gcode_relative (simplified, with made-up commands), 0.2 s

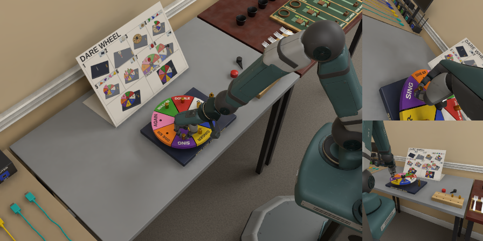R 546 123 86, 9 2 -100, 97 21 9, 1, tips 15 35 124, 16 57 125, 7 45 63. Base. Camera 158 861 1224, 29 -55 -78, -88 -47 -1

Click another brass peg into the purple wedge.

G91 G1 X-0.1 Y0.0 Z-3.2 A0.0 B0.0 C0.0 S0.0
